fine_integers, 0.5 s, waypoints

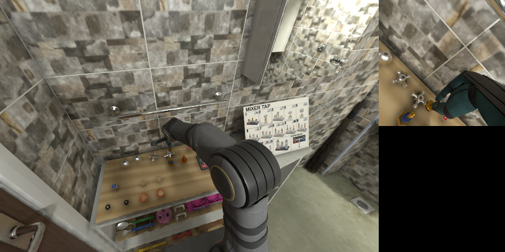R 525 94 149, 0 0 -100, 100 -2 0, 0, tips 13 32 104, 14 47 104, 5 37 56. Camera 22 136 668, 75 -21 -63, -27 -96 0
52470,9430,14911,-22431,-21986,-86,0,1262,3242,10385,1376,4718,10444,544,3699,5616

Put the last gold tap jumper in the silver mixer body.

50802,-4067,17478,-24090,-20162,-117,0,1373,3598,10248,1376,4418,10444,538,3694,5598
